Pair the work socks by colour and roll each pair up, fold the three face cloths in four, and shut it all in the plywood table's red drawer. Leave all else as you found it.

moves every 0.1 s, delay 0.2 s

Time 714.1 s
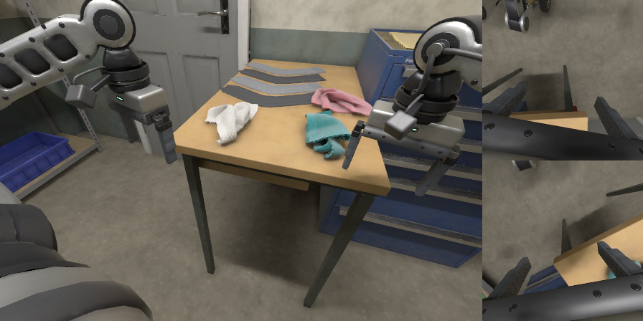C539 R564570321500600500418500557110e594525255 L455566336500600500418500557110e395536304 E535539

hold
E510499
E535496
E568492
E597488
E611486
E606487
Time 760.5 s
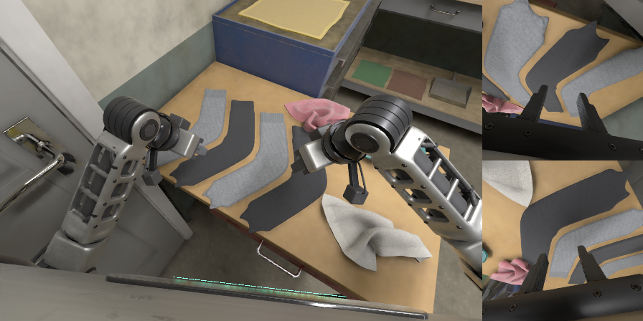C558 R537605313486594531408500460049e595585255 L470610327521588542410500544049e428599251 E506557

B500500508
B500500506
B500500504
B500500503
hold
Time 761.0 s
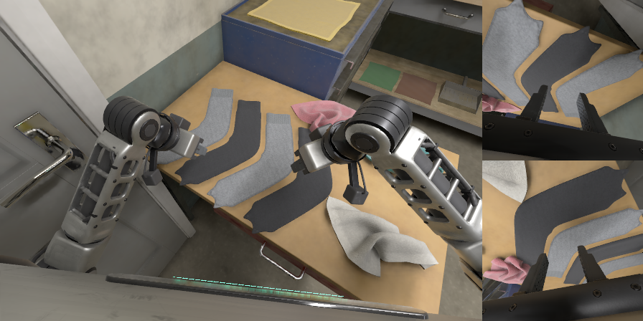C558 R537605313486594531408500460049e595585255 L470610327521588542410500544049e428599251 E506557

hold
B500500501
B500500502
B500500503
B500500504
B500500505
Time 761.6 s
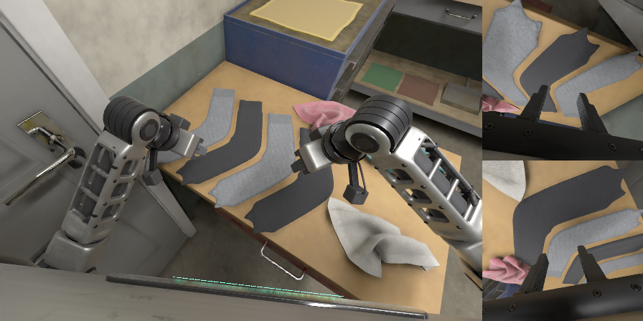C558 R537605313486594531408500460049e595585255 L470610327521588542410500544049e428599251 E506557

B500500505
B500500506
B500500507
B500500507
B500500507
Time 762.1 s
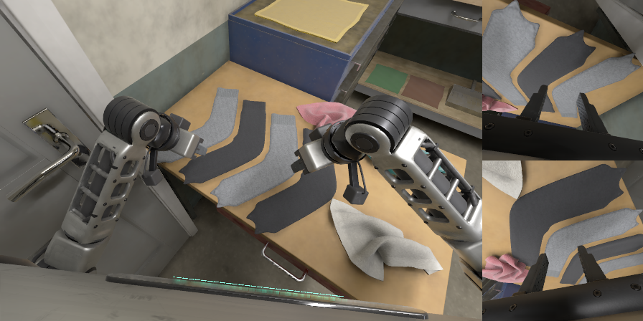C558 R537605313486594531408500460049e595585255 L470610327521588542410500544049e428599251 E506557

B500500508
B500500509
B500500509
B500500509
B500500509
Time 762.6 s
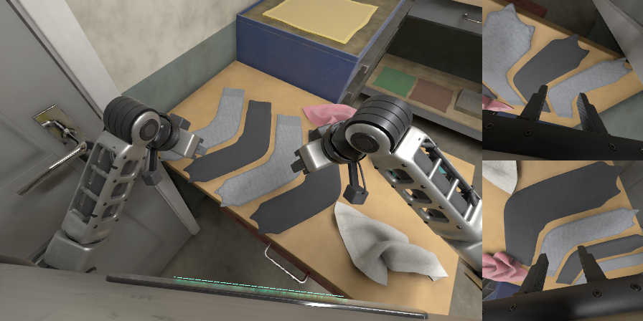C558 R537605313486594531408500460049e595585255 L470610327521588542410500544049e428599251 E506557

B500500487
B501501474
L499502503 B501501473
hold
hold
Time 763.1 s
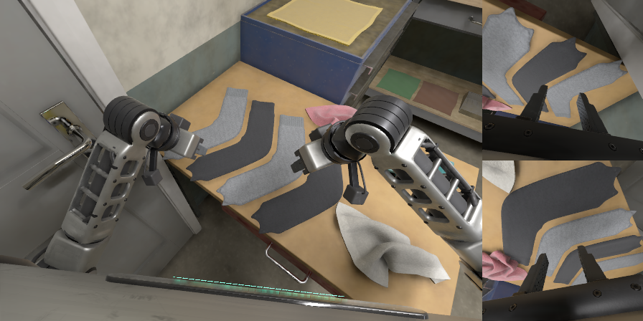C557 R536605313486594532408500460049e594585256 L470610327521588542410500544049e427599251 E506557

hold
hold
hold
hold
hold
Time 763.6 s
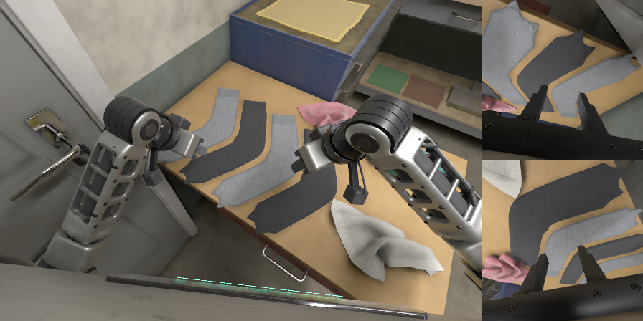C558 R537605313486594531408500460049e595585255 L471610327521588542410500544049e428599251 E506557

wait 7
E493500
E473500
E448500
E433500
E440500
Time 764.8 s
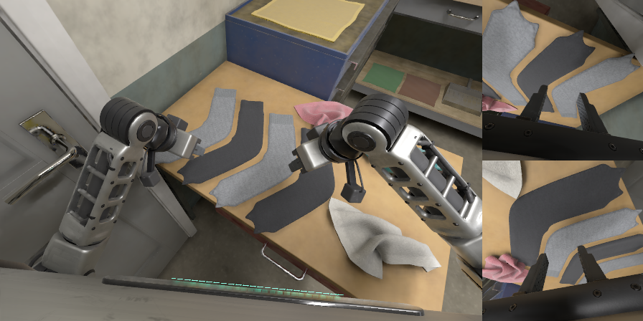C558 R534605314485594531410500457049e594585258 L467610326519588543409500542049e427599249 E504557

hold
hold
hold
hold
hold
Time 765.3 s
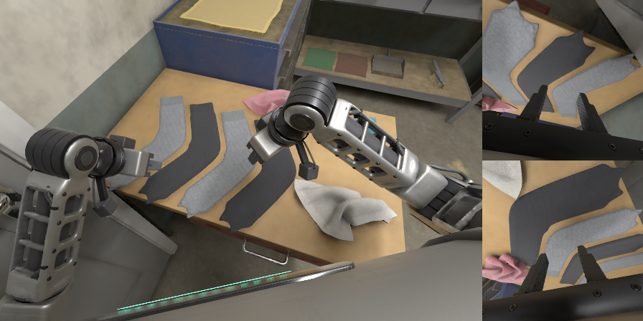C558 R511605320478594526424500435049e583585281 L444610314508588546401500516049e425599229 E489557

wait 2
R486505516502504501500 L501503499501504500500
R472509532504507502500 L503506499502507499500
R465511539505508503500 L503508499502508499500
R466511539506509503503 L503508498503509499503
R467511539506509503500 L504508498503509499500
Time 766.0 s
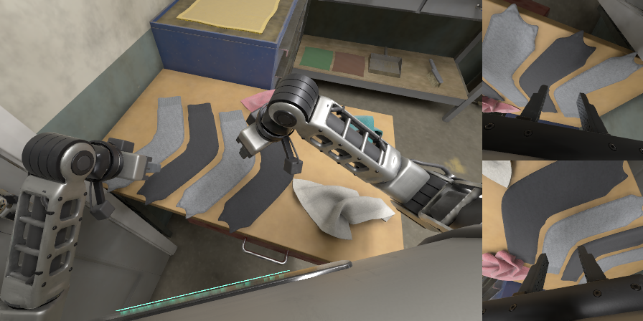C558 R505607326478593529421501439049e577586284 L444611314510588547402500521049e424599227 E488557

R466511539506509503500 L503508498502509499500
R466511539505509503500 L504508498502509499500
R466511539505508503500 L504507498503508499500
R466510538506508504500 L504508498503508498500
R466510538506509504500 L503508498503509498500
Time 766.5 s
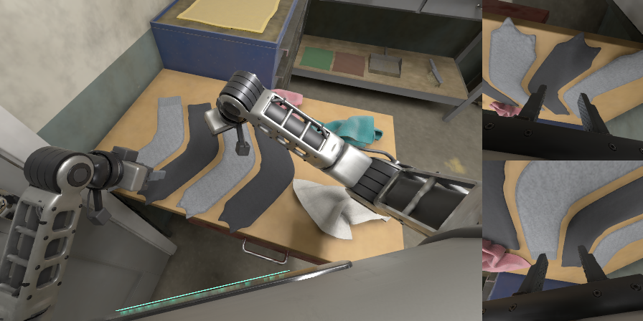C558 R487614347479589542412502453052e558586291 L446615313519585549407500537052e421598222 E488557

R467511539506509503500 L503508498502509499500
R468512537505508503500 L503508498502508499500
R477516528504505502500 L502514499501505500500
R487520519 L501520500501502500500
R492522516 L501523500
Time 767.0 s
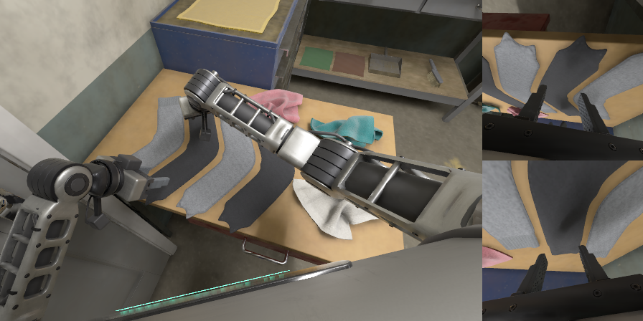C558 R469620368482583553406500467052e537579295 L448620312529582549414500551052e418597218 E488557

R493521514 L500522499500500500500
R495513508 L499513500
R498505502 L500504500
hold
hold
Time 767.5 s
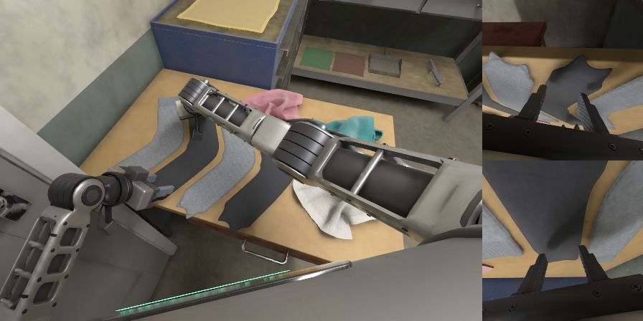C558 R464630376482582555405500469052e525572297 L448630312530582549415500553052e419597215 E488557

R502503500 L495503502
R503506500 L491506504
R502505500499500500500 L492505504
hold
hold
